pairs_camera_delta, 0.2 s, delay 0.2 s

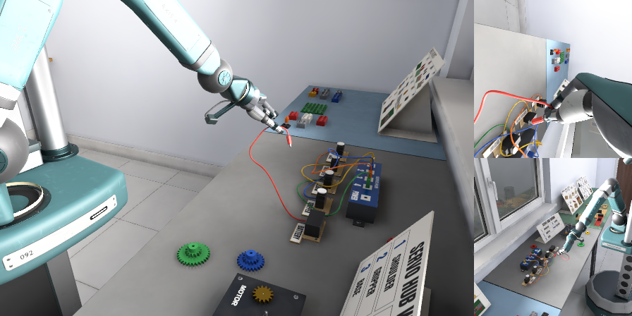R 107 -77 874, 70 68 20, 17 -43 89, 0, tips 13 41 126, 17 49 125, 6 45 62. Base. Camera 452, 1 -90 -44

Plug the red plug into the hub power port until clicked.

position x=-12 y=-5 z=+54 rotation rx=+0.4 ry=-3.6 rz=-2.0 thumb thumb_x=+3 thumb_y=+19 thumb_z=-6 index index_x=+3 index_y=-14 index_z=-6 middle middle_x=+0 middle_y=+0 middle_z=+0
